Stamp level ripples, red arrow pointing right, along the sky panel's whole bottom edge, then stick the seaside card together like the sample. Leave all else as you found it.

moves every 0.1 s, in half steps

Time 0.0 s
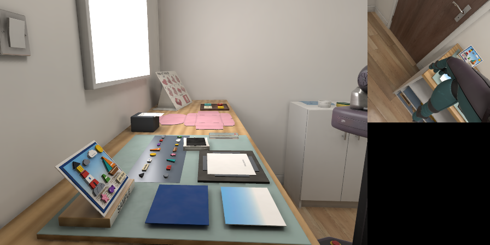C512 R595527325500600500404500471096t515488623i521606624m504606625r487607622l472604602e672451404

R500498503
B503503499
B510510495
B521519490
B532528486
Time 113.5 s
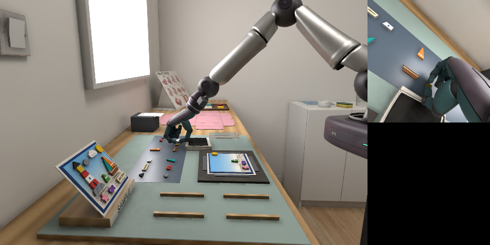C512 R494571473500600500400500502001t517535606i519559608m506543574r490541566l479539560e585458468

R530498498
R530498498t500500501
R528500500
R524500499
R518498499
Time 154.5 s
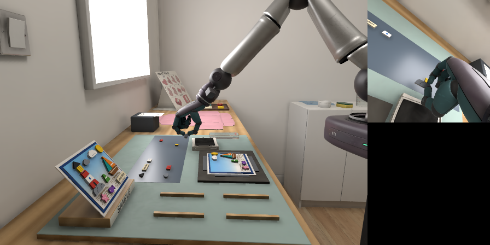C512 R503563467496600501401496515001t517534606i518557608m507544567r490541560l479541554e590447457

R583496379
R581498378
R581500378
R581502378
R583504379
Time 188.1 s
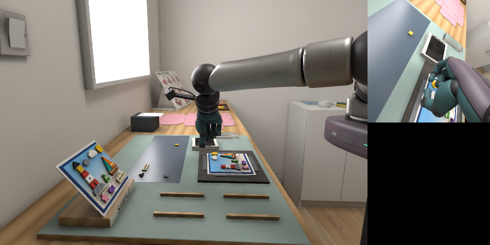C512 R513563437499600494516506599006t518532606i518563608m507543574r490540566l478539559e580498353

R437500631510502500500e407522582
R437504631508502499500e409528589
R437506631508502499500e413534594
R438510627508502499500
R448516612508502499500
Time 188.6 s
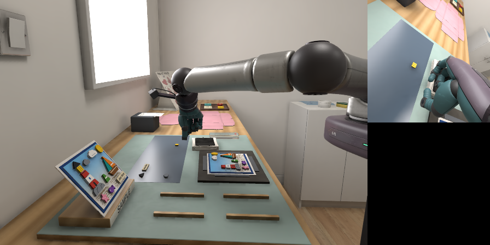C512 R501564462501600500517500599007t518531606i518563608m507543575r490540566l478539559e562503370

R459522590507502501500
R474518559
hold
R496504512502500501500
hold
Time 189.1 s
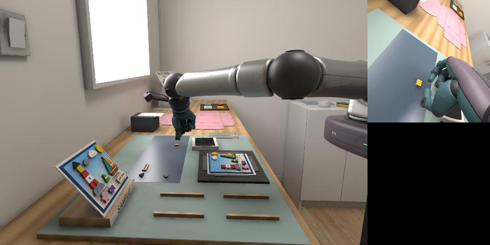C512 R496567471500600503518497598007t518531606i518563608m507543575r490540566l478539559e556506379

hold
hold
R493514512500498500500
R485528519500496500500
R484536520
R489534514500496500500
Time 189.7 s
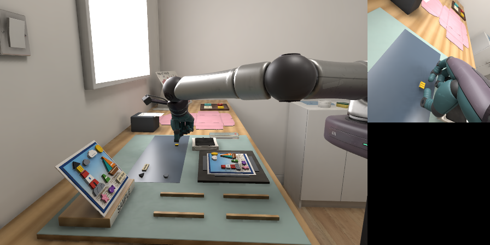C512 R494570473501600503516497599007t518531606i518563608m507543575r490540566l478539559e555508382

R495526506
R499516504
hold
R502504501
hold
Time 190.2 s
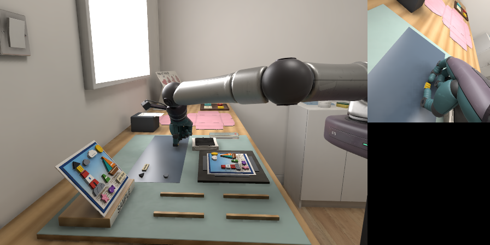C512 R494573474501600503515497599007t518531606i518563608m507543575r490540566l478539559e554510383

Rt500505500i500495500
hold
Ri500494500
Rt500501500i500499499
Rt500500499i501497498m500500499r500501499
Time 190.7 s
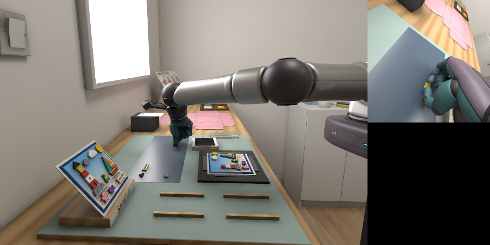C512 R494574474500600503515497599002t518535607i518559609m507543575r490540566l478539559e554510383

Rt500500498m500500497r500500497l501500498
Rt500501498i501496498
R502496501t500503498i500497499m500500497r500500497l501500497
R502490501m500500497r500500497
R502480501m500500497r500501498l500501498
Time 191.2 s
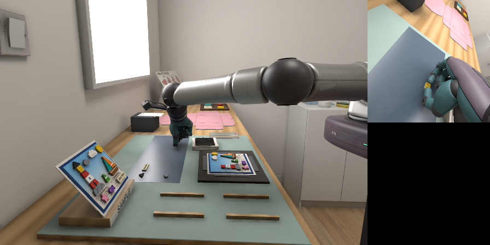C512 R494573474501600503515497599003t517534606i518559608m507544570r490540562l479539556e554510383

R502472497m500500497r500501498
R511462483l500501499e509488482
R521456461
R540456427
R553462397
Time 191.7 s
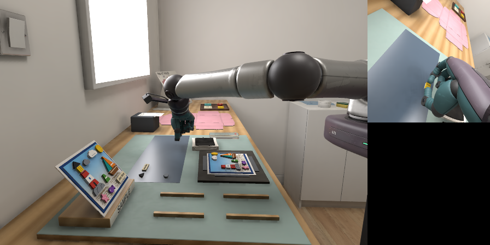C512 R496567469500600503515497599002t517534606i518559608m507544568r490541560l479540555e557507378

R567472377e580480392
R571480368e587488393
R574488365e595496396
R572494363498502499500e600500403
R574500365e603502411
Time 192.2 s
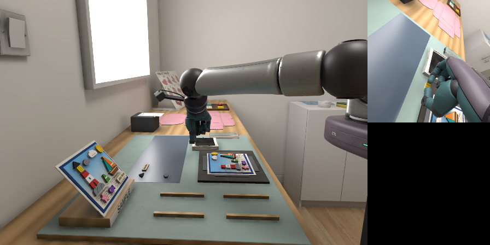C512 R509563444500600503515497599002t517534606i518559608m507544568r490541560l479540555e574504357

R574506365e609504417
R572512371e609508426
R564520380e604514437
R552526406
R538530433
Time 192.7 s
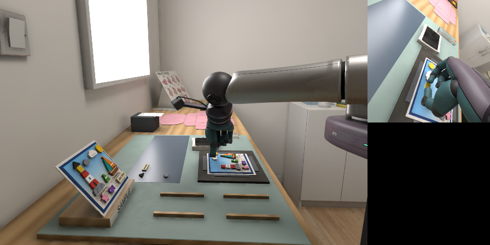C512 R521565420500600503516497599002t517534606i518559608m507544568r490541560l479540555e594506343

R523524462
hold
hold
hold
hold
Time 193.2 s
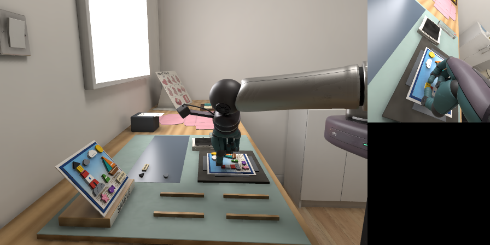C512 R524569415501600503516497599002t517534606i518559608m507544568r490541560l479540555e598507341

hold
R500502503500504500500
R499506502500506500500
R499510502
R500512503
R500510503
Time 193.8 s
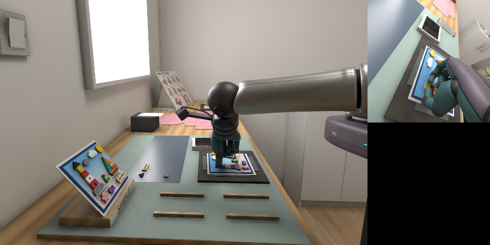C512 R524570415501600503519497598002t517534606i518559608m507544568r490541560l479540555e597508341

R503508502t501502500
Rt500501500i500499500
Rt500499500i500501500
Rt500498499i500503500
hold
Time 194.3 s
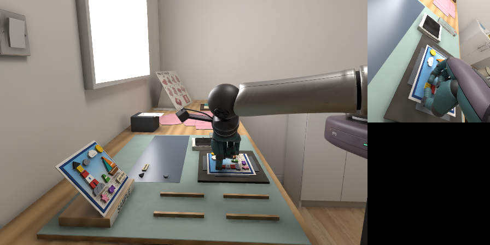C512 R524571415501600503519497598005t518532606i518560608m507543568r490541560l479540555e597508341

Rt500499500i500503500m500500503r500500502l500500502
R500498503499500502500m500500505r500499504l500499503
R502490504490500503500r500499504l500498503
R502480501482500504500m499500503r500500502l500499503
R503482487476500504500m499500502r500500502
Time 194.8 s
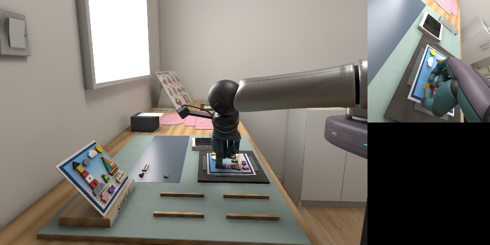C512 R524570414500600498519502598006t518532606i518562608m506543573r490540564l478539559e597506341

R502490471473500505500
R504508470479500504500m500500501
R503518480i500499499
R503518492
R503512500
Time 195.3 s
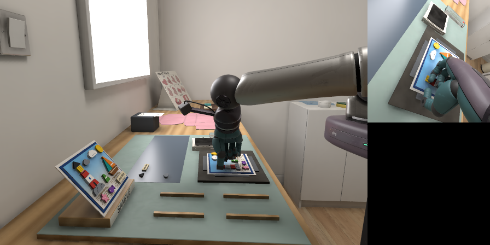C512 R524570410498599488519513597006t518532606i518562607m506543574r490540566l478539559e597500342

Ri499500501
hold
Ri499501503
hold
R501504498e502510497
R501494498i499502503
R497480498t500495501i499507504
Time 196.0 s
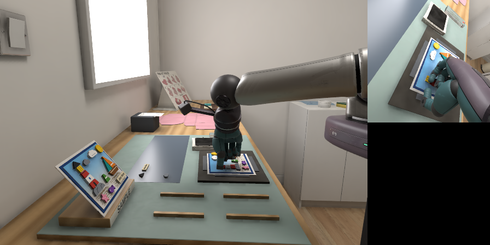C512 R524570410497599488519513597005t518532606i518561607m506543574r490540566l478539559e597501342

R470466496501498498500i498508503
R434454496506498499500t500496500i499507501
R397456492508496499500i500501499e433512534
R371468492511494499500i501498498
R358482490514492498500
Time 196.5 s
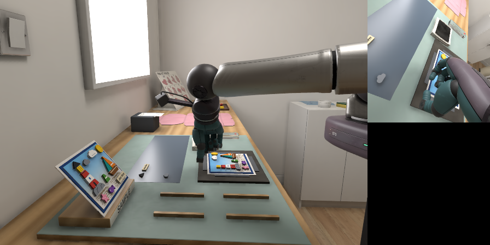C512 R508563408499600492516508598013t518527606i517568608m506543574r490540566l478539559e589501346

R352492490514492498500
R352502490514492498500e398542577
R355508490513494500500e395542591
R375518490510494500500e402546591
R399524492507494501500
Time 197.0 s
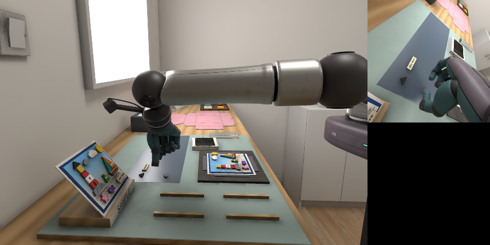C512 R481564407500600501512499599013t518527606i518567608m506543574r490540566l478539559e569508361

R437522496504496501500
hold
hold
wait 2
R502498501500500500500
R502498501
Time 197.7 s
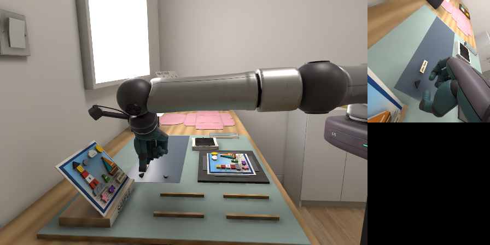C512 R475567406500600503511497599013t518527606i518567608m506543574r490540566l478539559e563512368

hold
hold
R491514511
R484528518
R482538519
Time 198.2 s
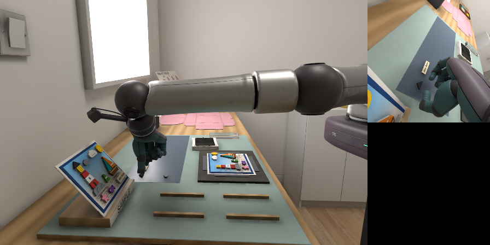C512 R473569407500600503511497599013t518527606i518567608m506543574r490540566l478539559e562513370

R487536513
R495526506
R500516503
R500508503
hold
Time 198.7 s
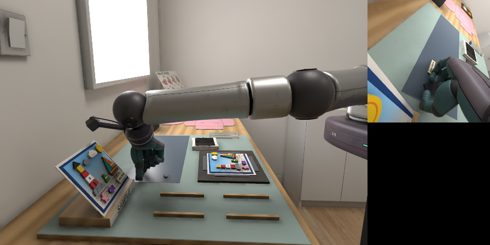C512 R472574408500600503511497599013t518527606i518567608m506543574r490540566l478539559e560515372

hold
Rt500505500i500495500
hold
Rt500504500i500495500
Rt500498500i501495500
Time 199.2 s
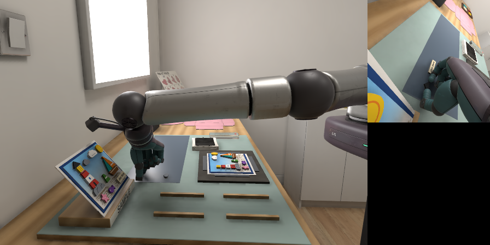C512 R472574408500600503511497599008t518530607i518563608m506543574r490540566l478539559e560515373

Ri500499499
Rt500501499i501497498m500500499r500500499l501500499
Rm500500497r500500497l501500497
R502494501t500503499i500497499
R503490502m500500497r500500497
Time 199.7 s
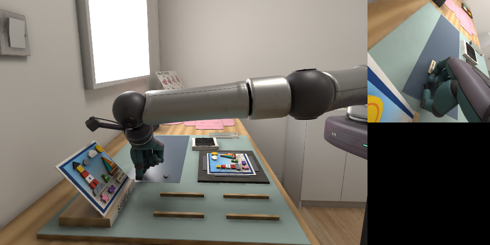C512 R472574408500600503511497599008t518530607i518562608m506543571r490540563l479539557e560515373

R503480502m500500497r500501498l500501498
R506472502r500501498
R519460505m500501498l500501498
R541454507
R575454511r499501499e562470424
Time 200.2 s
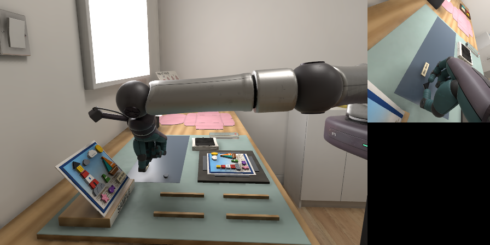C512 R475568409500600503511497599008t518530607i518562608m506544568r490541561l479540554e562512370

R607460516e586474405
R632470520e601474398
R645480523e606478405
R649490524e608480415
R649500524e604488427
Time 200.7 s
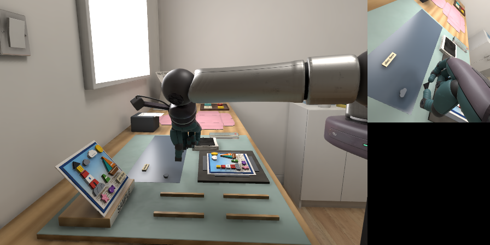C512 R500563412500600503511498599008t518530607i518562608m506544568r490541560l478540554e580507352

R642512523e597492439
R629520520e588498450
R602528517e567508464
R571532513e548514474
R541526509e526508487
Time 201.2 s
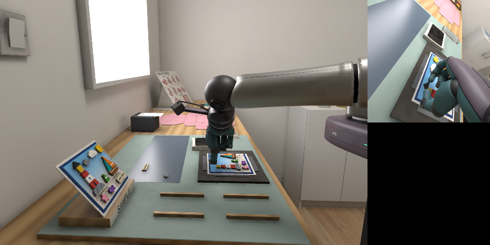C512 R520567415500600503511497599008t518530607i518562608m506544568r490541560l478540554e596506342

Re513508493
hold
hold
hold
hold
R502502501500504500500
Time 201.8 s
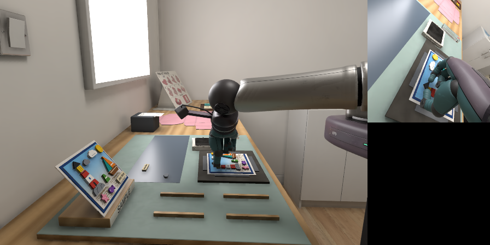C512 R522569415500600503511497599008t518530607i518562608m506544568r490541560l478540554e597507341

R502504501500506500500
R499510502
R500512503
R502512501
Rt500501499i501497499
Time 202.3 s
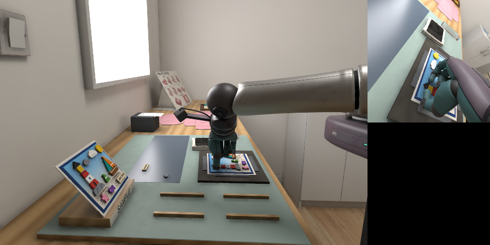C512 R522571415501600503513497599008t518530607i518562608m506544568r490541560l478540554e596508341

Ri500499500
R502502501t500499500i500501500
Rt500497500i500503500
Rt500497501i500503500
Rt500499500m500500502r500500502l500500502
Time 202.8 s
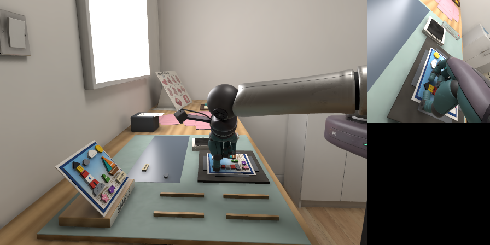C512 R522571415501600503513497599012t518527607i518565608m506544568r490541560l478540554e597509341

R503496502497502500500m500499504l500498503
R502488504492500501500i500501499m500499505
R502480501485500503500m500500504r500500502l501499503
R499482482479500504500r500500502
R499490463476500504500r500500502
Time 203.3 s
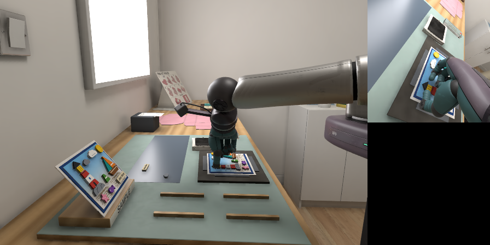C512 R522569414499600495514505599012t518528607i518566608m506544573r490541564l479539559e596504342

R499506463480500502500m500500501r500500502l500500501
R501518476
R503520490r500499501
Rr500499501
hold
R501508498i499500502
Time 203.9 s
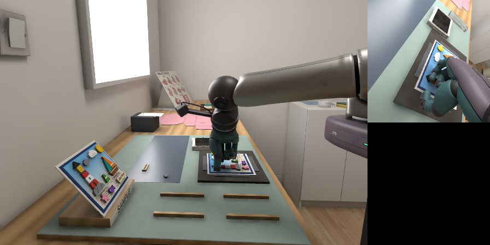C512 R522571410498599489514511598012t518528607i518566606m506544574r490540566l478539559e596501342

hold
Ri499500503
R503506500
R503494500
R497480500t499494500i498508503
R471466505501500498500t498490501i497515502e479498511
R438454514506502499500t498491501i498516500
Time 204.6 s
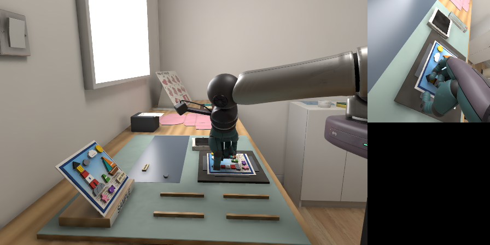C512 R521569409499599489513511598021t517523607i516573609m506544574r490540566l478539559e596500343

R400458523508502499500t498494500i499506499
R378468529511502499500t499497499i500499498
R366482531511502499500t500498499e393530568
R360492532511502499500t501499500e387536582
R360502532511502499500e388540593
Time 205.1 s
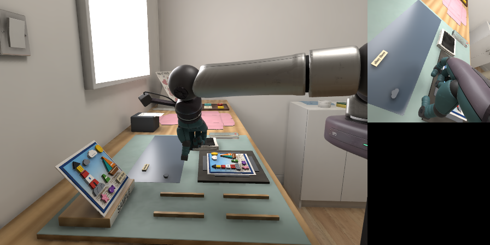C512 R501563413500600495515505599029t515517607i516578607m506544574r490540566l478539559e578504353

R363508532511500499500e390544604
R381518528510500500500
R404524521507500501500
R440520514
R468512508
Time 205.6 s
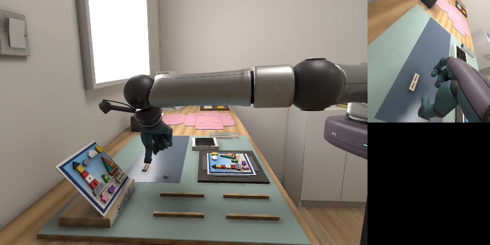C512 R476566419501600503516497599030t516516607i516578607m506544574r490540566l478539559e561511371

R489504504
hold
hold
hold
R493514509
R484528518
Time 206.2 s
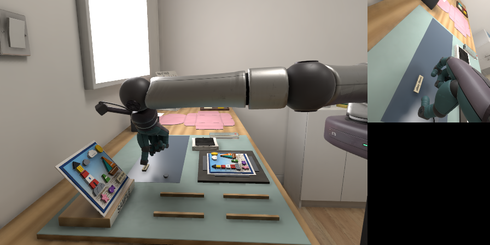C512 R474567419500600503516497599030t516516607i516578607m506544574r490540566l478539559e560512373

R482536519
R487534513
R495526506
R499518502
hold
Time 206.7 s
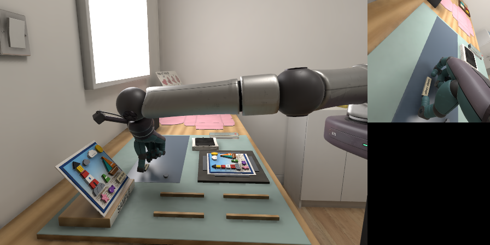C512 R472573421501600503516497599030t516516607i516578607m506544574r490540566l478539559e557515377

hold
hold
Rt501505499i501495500
hold
Ri500495500
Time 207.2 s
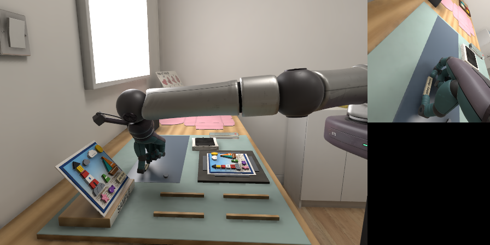C512 R472574421500600503516497599025t517520606i517574607m506544574r490540566l478539559e557515377

Rt500503500i499500500
Rt499500500i500498499m500500499r500500499
Rt499501500i500497499m500500497r500500497l501501498
hold
R503494502t500502500m500500497r500500497l501500497
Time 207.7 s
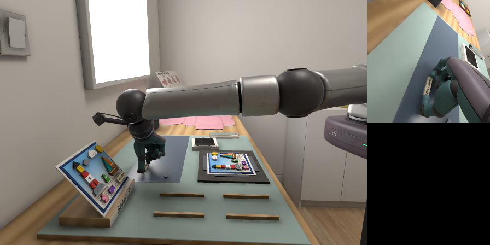C512 R472574421500600503516497599024t516519607i516574607m506544571r490540563l479540557e557515377

R503490502m500500497r500500497l500500498
R503482502m500500497l500500498
R505472504m500500497r500501498l500501498
R519462505
R541458509
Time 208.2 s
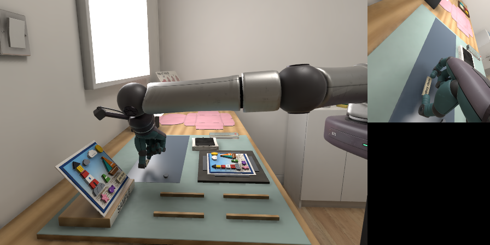C512 R473570422500600502516498599024t516519607i516573607m506544567r490541560l479540554e558513376

R577460515t501503499i501497500e554476425
R609464523e570478408
R631472527
R643478529
R647486530
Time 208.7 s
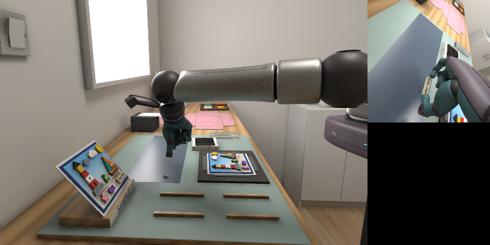C512 R494564426500600502515498599024t517520607i517573608m506544567r490541560l479540554e570508360

R649490531e589480425
R649496531
R649498531
R649502531501502498500
R646508531e579486455
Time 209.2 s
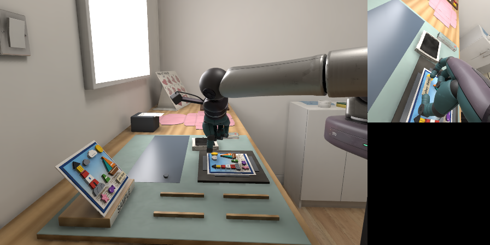C512 R522563431500600502516498599024t517520607i517573608m506544567r490541560l479540554e587503347

R640514529e575492460
R629522528
R602526522
R573530517
R543522511
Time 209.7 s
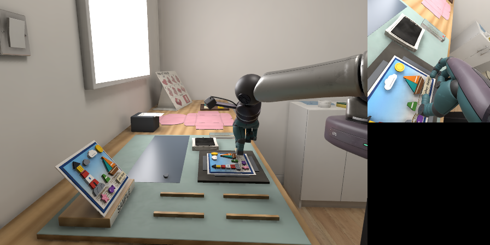C512 R542567435500600503516497599024t517520607i517573608m506544567r490541560l479540554e599501341

hold
hold
hold
hold
R503504502
R502506504
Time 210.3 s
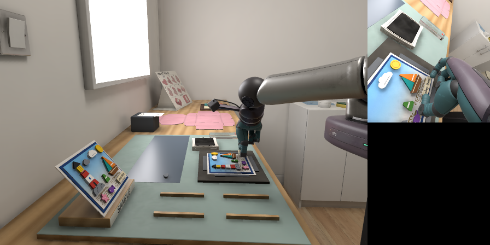C512 R545569436501600503516497599024t517520607i517573608m506544567r490541560l479540554e600502341

R502510504
R500512503
R500512503
R502510501i500497499
Rt500501500i500499500
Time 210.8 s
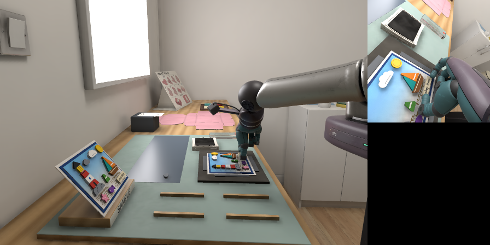C512 R545571436501600503516497599024t517520607i517573608m506544567r490541560l479540554e599502341

Rt500499500i500501500
Rt499497500i500503500
hold
Rt500498500i500503500
R500498503m500500503r500500502l500500502
R500488503496500502500i499500500m500500505r500500503l500499504
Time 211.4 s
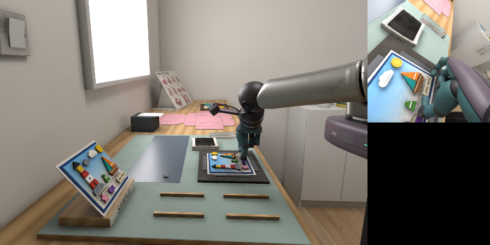C512 R545571436501600503516497599029t516517607i517577608m506544568r490541561l478540555e599503341

R500480500490500503500m500500505r500501503
R503482477488500503500m500500504r500500502e514470498
R503494454488500503500r500500502l500500501e529480492
R503510454490500503500r500499502l501500501e529496490
R504522470
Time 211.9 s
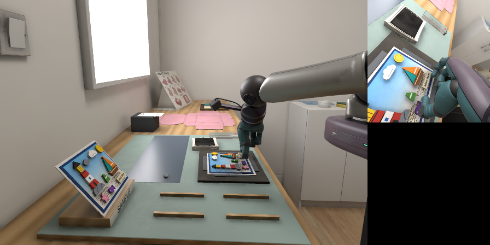C512 R545570431499600497516504599028t517517607i516576608m506544574r490541565l478539559e602499340

R501520488r500499501
hold
Ri500500501
hold
Ri500500502
Ri500499503
R501508498t499500500
